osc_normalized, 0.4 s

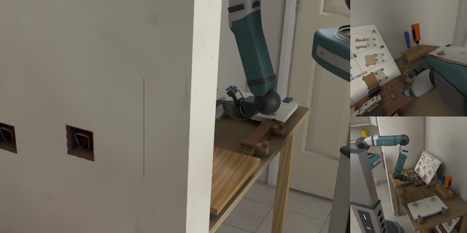R 309 -367 84, 76 -22 -61, -30 -95 -2, 9, tips 15 30 124, 15 64 125, 6 44 74. Base. Camera 1018 1067 825, -37 -84 -41, -92 39 2

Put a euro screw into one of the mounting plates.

[0.110, -0.095, -0.188, 0.000, -0.002, 0.024, 0.82, 0.000, 0.000, 0.000, 0.000, 0.000, 0.000, 0.000, 0.000, 0.000, 0.000, 0.000, 0.000]
